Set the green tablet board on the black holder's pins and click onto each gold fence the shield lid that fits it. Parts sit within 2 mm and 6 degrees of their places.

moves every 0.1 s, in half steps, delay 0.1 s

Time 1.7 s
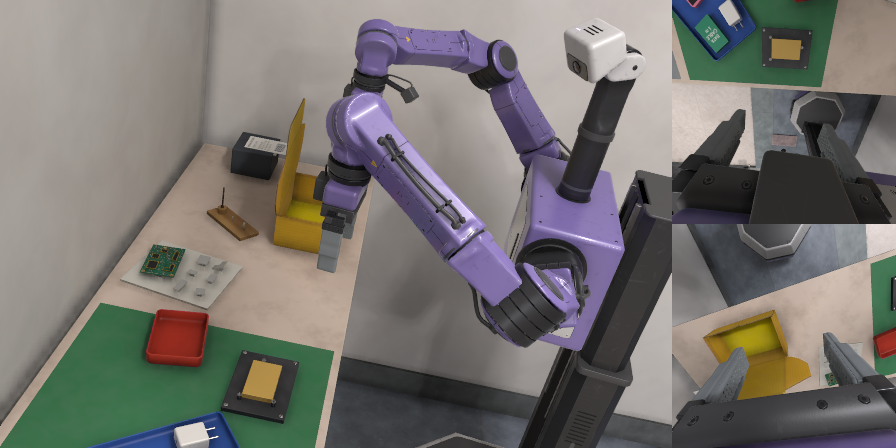C531 R536654584500600500473500404094e606613628 L523651479500600500527500596094e585636438

hold
R500496500 L500496500
R500486500e500486500 L500486500e500486500
R500472500e500472500 L500472500e500472500
R500456500e500456500 L502456500e500456500
R502442500e500448498 L502442500e500444502
R502434500e500444496 L502434500e502438504
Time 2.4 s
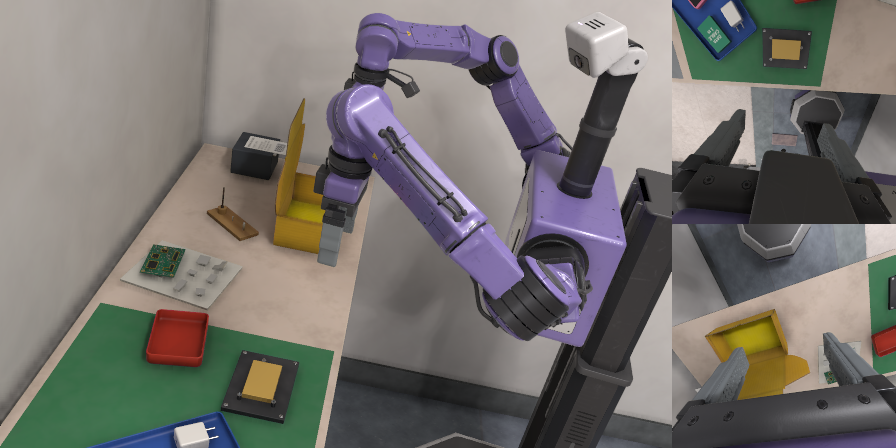C531 R536649584500600500473500404094e606608628 L523646479500600500527500596094e585630438

R500438500e500444498 L500438500e500440504
R500440500e500444498 L500440500e500442502
R500444500e500444498 L500444500e500444500
R500444500e500444500 L500444500e500444500
R500446500e500444500 L500446500e500446500
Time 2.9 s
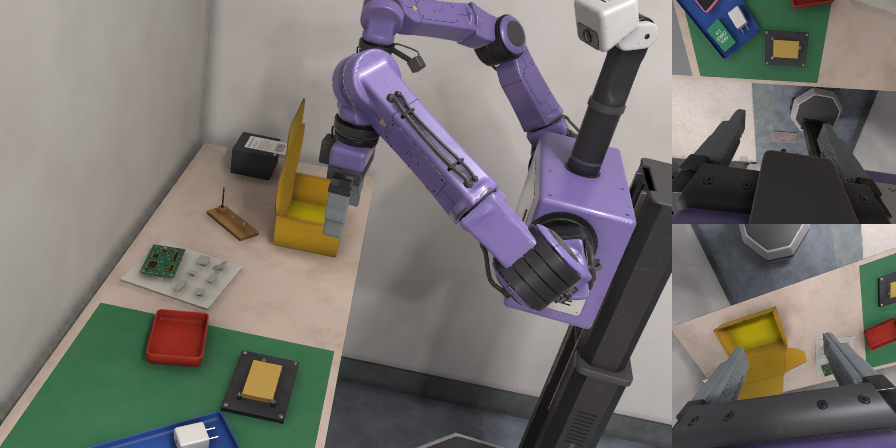C531 R536636584500600500473500404094e607596627 L523634479500600500527500596094e585617439

R502448500e500444502 L500446502e500446500
R500446502e500444502 L500446502e500446500
R500444502e500444500 L500442500e500444500
R500444500e500444500 L502444500e500444500
R500446500e500444500 L502444500e500446500
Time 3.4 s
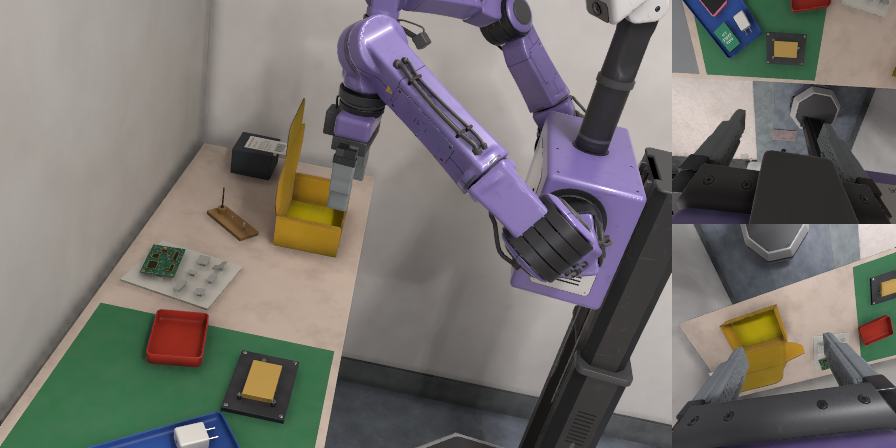C531 R536624584500600500473500404094e607584628 L523622479500600500527500596094e585606439

R502452500e500446504 L502452500e500450498
R500462500e500452506 L500462500e498460496
hold
hold
hold
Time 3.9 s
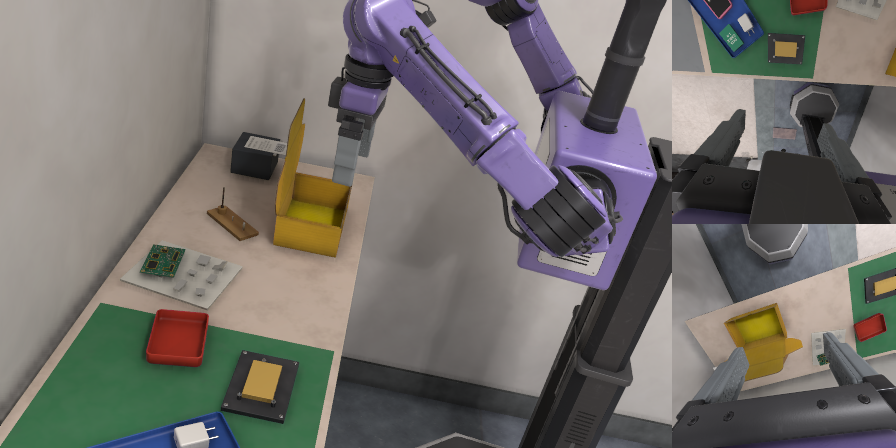C531 R536616584500600500473500404094e606576628 L523614479500600500527500596094e585598438

hold
hold
hold
B501500502
B505500509
B511500521
